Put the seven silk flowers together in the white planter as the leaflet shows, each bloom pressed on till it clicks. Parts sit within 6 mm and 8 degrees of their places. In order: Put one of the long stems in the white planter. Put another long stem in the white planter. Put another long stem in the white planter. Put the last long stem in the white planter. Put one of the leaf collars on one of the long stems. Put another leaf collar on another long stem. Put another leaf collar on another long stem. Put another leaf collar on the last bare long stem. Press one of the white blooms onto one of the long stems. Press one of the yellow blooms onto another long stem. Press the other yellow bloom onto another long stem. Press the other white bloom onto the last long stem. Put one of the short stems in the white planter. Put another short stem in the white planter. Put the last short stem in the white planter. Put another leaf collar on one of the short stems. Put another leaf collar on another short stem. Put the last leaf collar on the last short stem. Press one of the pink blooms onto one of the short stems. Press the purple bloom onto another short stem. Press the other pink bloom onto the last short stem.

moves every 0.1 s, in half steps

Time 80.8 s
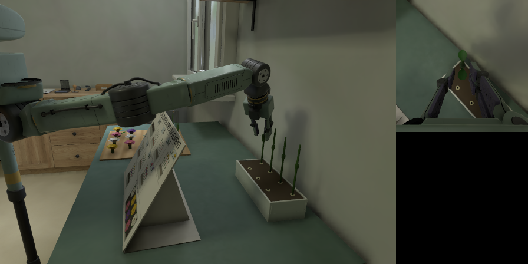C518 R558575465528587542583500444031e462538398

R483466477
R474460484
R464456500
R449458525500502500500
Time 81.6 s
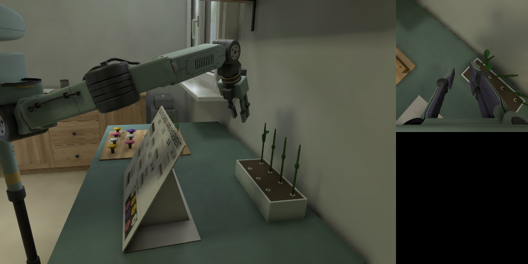C518 R536561474530587540580500440031e454526388

R415502574500512500500e493480502
R415500574499512502500e501494509
R417500575501514503500e511506518
R417500575502516501500e512502525
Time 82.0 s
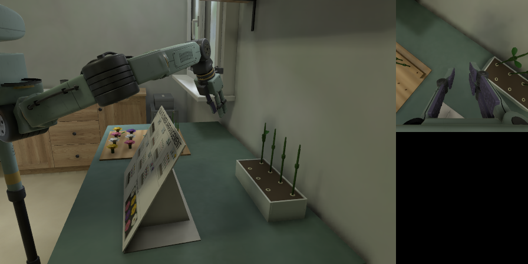C518 R518561490534587537574500432031e454524389

R415500574500516500500e517504536
R417500575500518500500e518498546
R417502575499518502500e521504556
R417500573499518502500e519500566
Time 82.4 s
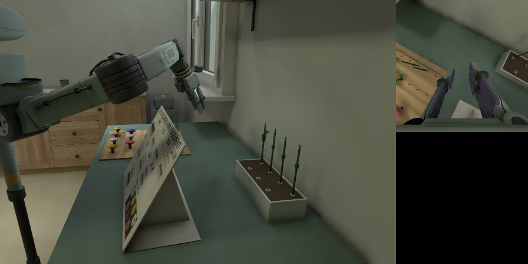C518 R499561506539587532564499423031e458524399

R415500574500520500500e521506575
R419500574500520500500e515498584
R422502579502520501500e513500596
R427508583500520500500e510506605
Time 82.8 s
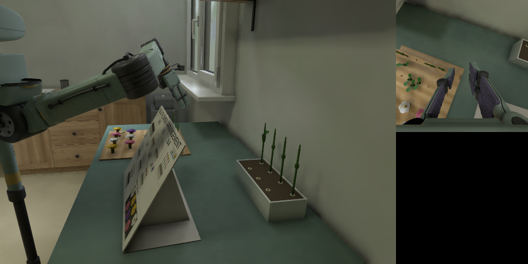C518 R483561520542587527554500416031e461524417

R434524587500518500500e504508611
R445536587500518500500
R448542588500518500500
R448546588500518500500
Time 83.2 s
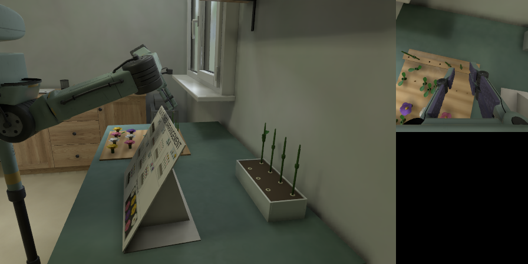C518 R469567538546587520541500409031e460525441

R448548588502516501500
R448548588502514501500
R448548588500512500500
R449548586501512498500
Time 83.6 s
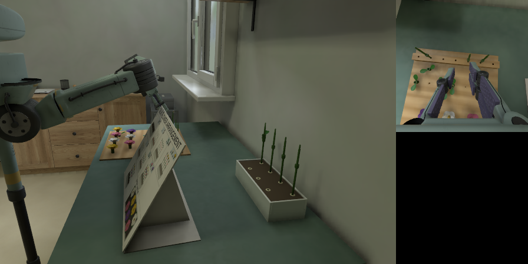C518 R457579560548587513528499404031e453529465

R448548588503510499500
R448548588502508501500e441524592
R450548589502506501500
R450548590503504499500
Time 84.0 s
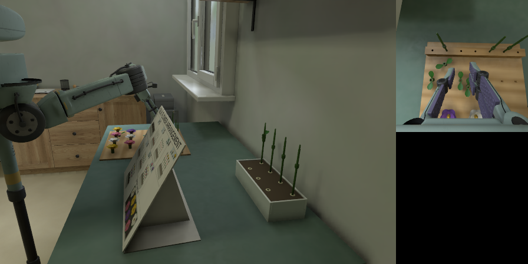C518 R445589579549587510521499402031e439535485

R448550588
R452546585
R457540574
R468532557
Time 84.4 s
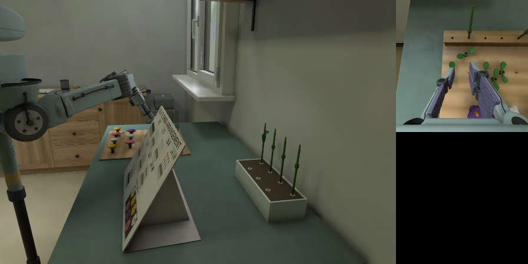C518 R434599596549587509520499402031e421544502

R481522538
R492510523
R499504510
R499502504
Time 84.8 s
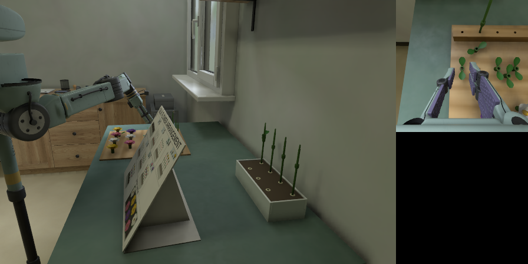C518 R431602602549586510520500402031e413547506

hold
hold
R502510501499500502500
R500520500
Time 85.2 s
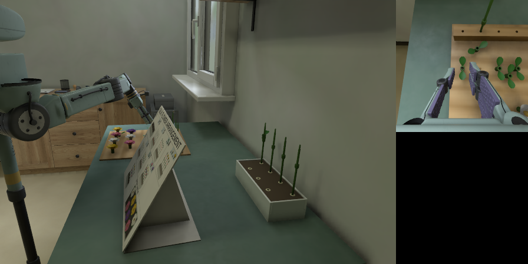C518 R431603602549587510521500402031e413547506

R500530500
R503534499
R503536499
R500536500
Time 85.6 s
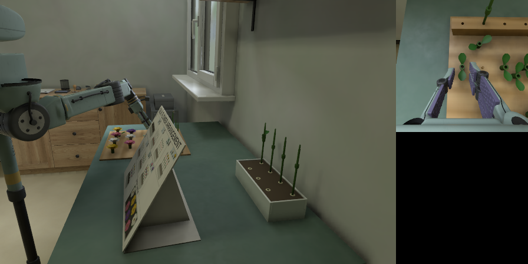C518 R431611602549587510521500402031e413551506

R500528500
R500520500
R500510500
hold
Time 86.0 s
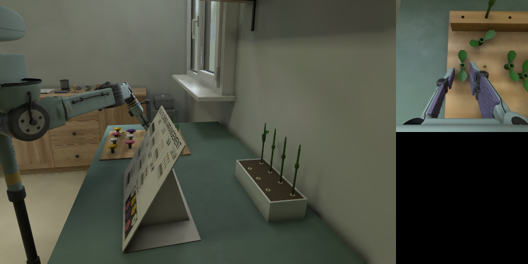C518 R431614602549587510521500402031e413553506

R500500500
R500500500500500500485
hold
hold
hold
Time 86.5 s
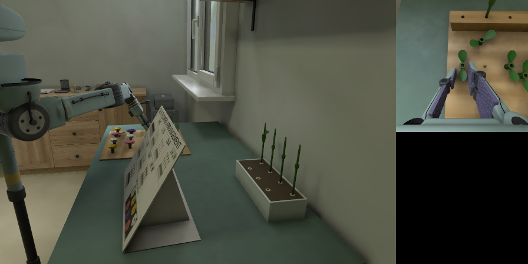C518 R431614602549587510521500402024e413553506

hold
hold
hold
hold
R500488500
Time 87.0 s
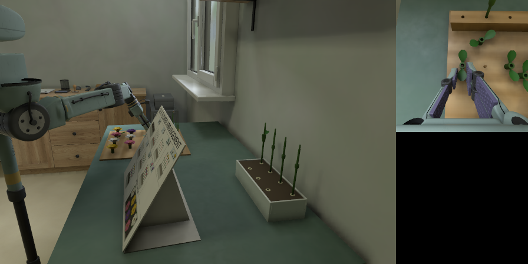C518 R431614602549587510521500402018e413553506

R500474500
R503458499
R505450491
R519450475
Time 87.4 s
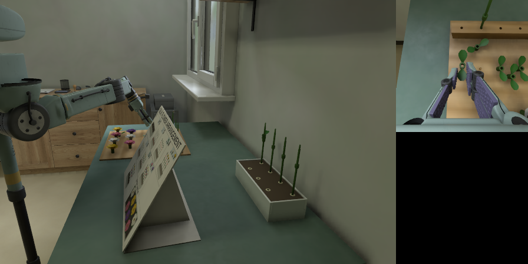C518 R432605601549587510521500402018e415549505

R534452457500498500500
R549450439500496500500
R555450428499494502500
R559448421499492502500
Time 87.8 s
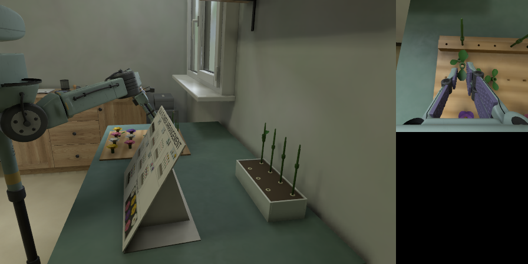C518 R443594587548587513524501403018e432540494

R560448419497490501500
R559448421498488499500
R561448422498486499500
R559448423497486501500
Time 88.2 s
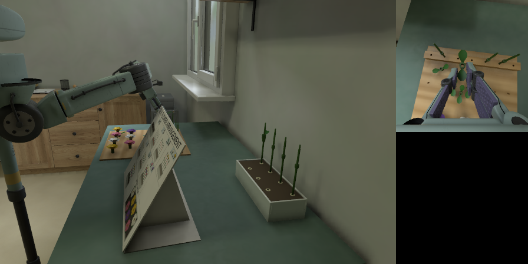C518 R454584573548586517533500405018e447532475

R561446422499484502500
R559446421499482502500
R559448421497482501500
R559448423498482499500
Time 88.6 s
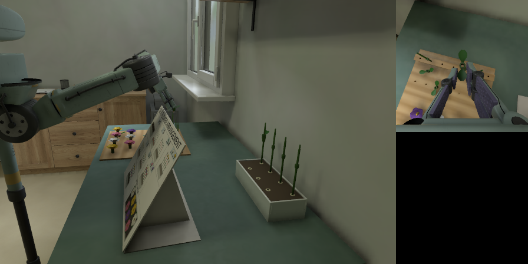C518 R469571554544587523546500411018e456525453

R560450424500480500500
R561452422499480502500
R562454418499480502500
R560462419500482500500e511510413
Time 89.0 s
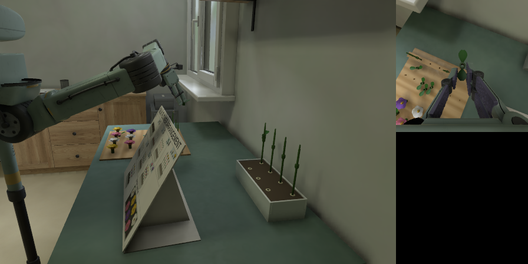C518 R482561536540587530559500419018e460523432

R566470415500482500500
R566478415498482499500
R566484413498482499500
R566492413500482500500
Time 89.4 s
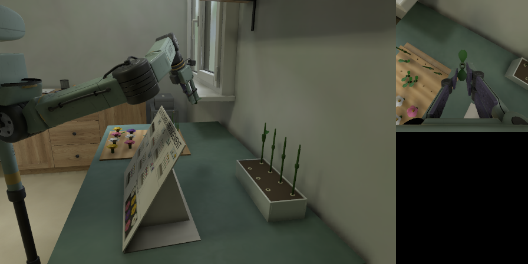C518 R494556520537587534568500427018e461527413

R567498411499484502500
R567498411500484500500
R566500413500486500500
R566500413500488500500
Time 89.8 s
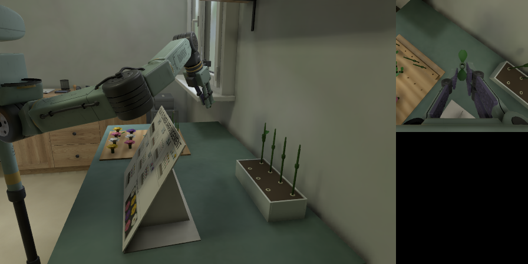C518 R509556502532587539577500436018e460533398

R568502409498490499500
R564500412498492499500
R567500411500494500500
R566500413
